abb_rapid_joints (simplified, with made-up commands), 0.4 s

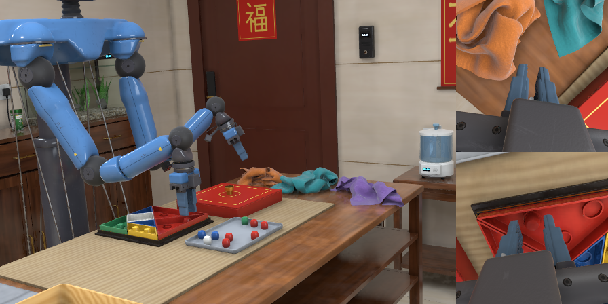R joints -17 24 91 0 -114 17, 549 -75 890, 3 0 -100, 0 -100 0, 30. L joints 36 2 130 0 -106 -2, 413 454 952, 35 26 -90, 55 -83 -2, 13. Torso joints 663. Base. Camera 1698 -1468 1386, -57 80 -18, 82 57 -6
T_ROB_R: MoveAbsJ [-16.9,23.9,91.4,-0.3,-113.8,16.9], v10, fine, tool0;
T_ROB_R: g_MoveTo 29.7;
T_ROB_L: MoveAbsJ [35.5,2.4,129.8,-0.2,-106.3,-2.3], v10, fine, tool0;
T_ROB_L: g_MoveTo 13.5;
Set_torso [663.5];
Set_base [0.0,0.0,0.0];

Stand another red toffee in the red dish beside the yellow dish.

T_ROB_R: MoveAbsJ [-12.9,31.5,80.3,-1.7,-103.9,12.9], v300, fine, tool0;
T_ROB_R: g_MoveTo 33.7;
Set_base [0.1,0.0,0.0];
